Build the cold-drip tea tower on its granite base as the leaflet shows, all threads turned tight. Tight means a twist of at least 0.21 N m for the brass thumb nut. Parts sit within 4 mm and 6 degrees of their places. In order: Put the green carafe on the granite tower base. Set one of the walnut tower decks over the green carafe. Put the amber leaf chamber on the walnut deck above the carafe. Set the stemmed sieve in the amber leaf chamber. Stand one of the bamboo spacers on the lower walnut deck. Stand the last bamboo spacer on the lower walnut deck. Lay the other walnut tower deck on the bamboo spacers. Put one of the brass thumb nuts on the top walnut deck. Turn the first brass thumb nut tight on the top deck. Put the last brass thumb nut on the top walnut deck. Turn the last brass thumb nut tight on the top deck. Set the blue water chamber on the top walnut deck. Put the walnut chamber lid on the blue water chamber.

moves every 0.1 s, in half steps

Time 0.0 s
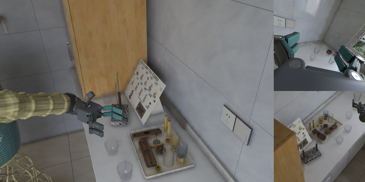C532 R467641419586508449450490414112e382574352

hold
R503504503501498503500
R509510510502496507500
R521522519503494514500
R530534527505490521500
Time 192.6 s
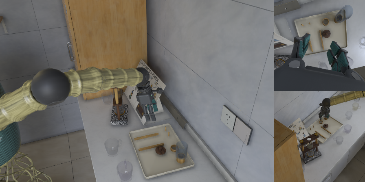C532 R509690490524597500481504402065e425591403

R567542432497476490500
R566542433497476490504
R567542432497476490500
R567540432497476490500
R561538436497478490500
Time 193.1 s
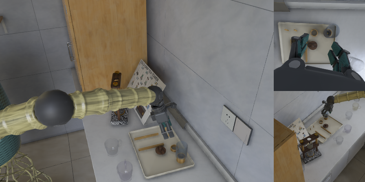C532 R528701471531595503504502400072e428604392

R553534446497482490503
R539524459498486493500
R525516473500490496500
R513504490
R503500499
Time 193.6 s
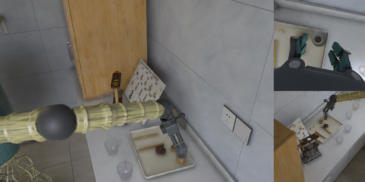C532 R538708461535593506517501401075e430611386

hold
hold
hold
hold
R503510503
R509524504
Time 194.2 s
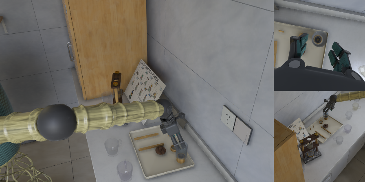C532 R538709461535593506516501401075e430611387

R518544505498502499500
R521556506
R521556508
R518546505
R512534502
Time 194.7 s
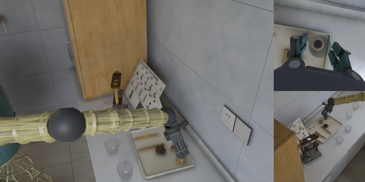C532 R543722462535593505515500401075e435619393

R507524503
R506510502
hold
hold
R498498499500500500476
hold
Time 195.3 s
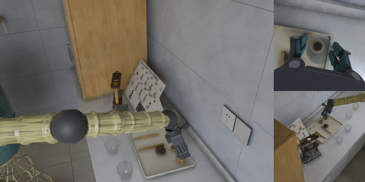C532 R544725462536593505515500401075e436622394

hold
hold
hold
hold
hold
hold
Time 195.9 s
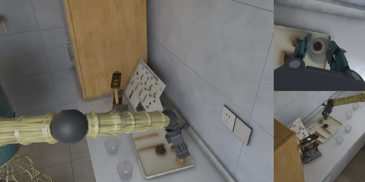C532 R544725462536593505515500401057e436622394

R499484502500500500492
R499466502
R497438501
R496416505
R488402515500498500500
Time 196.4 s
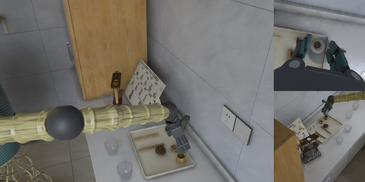C532 R544711463536593506516500401057e433616392

R477402526500496500500e480446497
R463410541500494500500
R451422556500494500500
R441440569500492500500
R436452576499490502500
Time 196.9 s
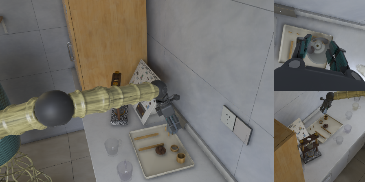C532 R534691475536593508521500402057e428602393

R434460575499490502500
R434460575500492500500
R434460577500492500500
R434460577500490500500
R434460577499490502500
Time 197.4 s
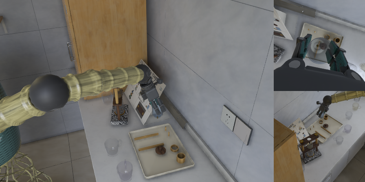C532 R516681496535593510529500404057e425592399

R434460575501490503500
R434460575502490501500
R434460577500490500500
R432460577500490500500
R434460577500490500500
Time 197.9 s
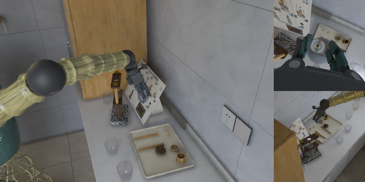C532 R496669519534593514539500408057e421584408

R435460574500490500500
R434460575499490502500
R434460575499492502500
R434460575500492500500
R434460577502490501500e480472546
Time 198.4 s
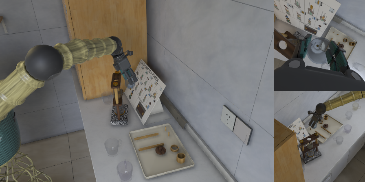C532 R478658540532593516547500412057e417576420

R434460577502490501500
R434460575500490500500
R435464574500490500500
R439472569500490500500
R447486559500492500500
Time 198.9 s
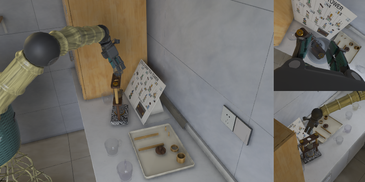C532 R461649560530593519555499416057e412570434

R467506536
R487522516502498501500
R499518504
R501506498
hold
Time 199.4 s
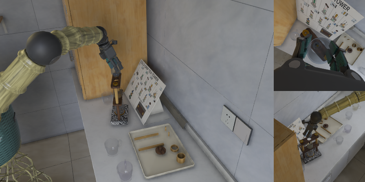C532 R458652563530593520556500417057e412571438

hold
R500500500
R498504499
R496508500
R495510502
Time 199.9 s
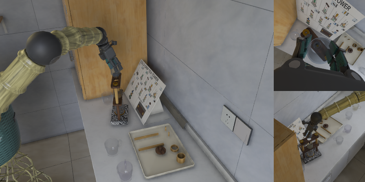C532 R457654563530593520556500417057e412571438

R497510503
R500510500
R500510500
R498510499
R498510499
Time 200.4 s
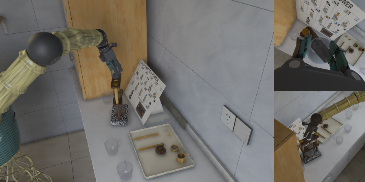C532 R457656563530593520556500417057e413572439

hold
hold
hold
R499510502
R499522502
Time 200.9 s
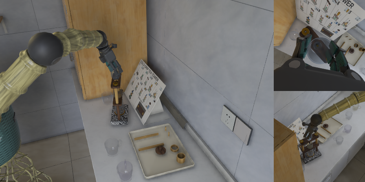C532 R457659563530593520556500417057e413572439

R500528500
R498522499
R498510499
R498502499500500500513
hold
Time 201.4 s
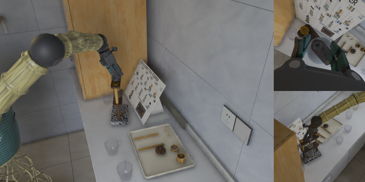C532 R457663563530593520556500417063e414573439

hold
hold
hold
R499500502
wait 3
R495486496
R490470494
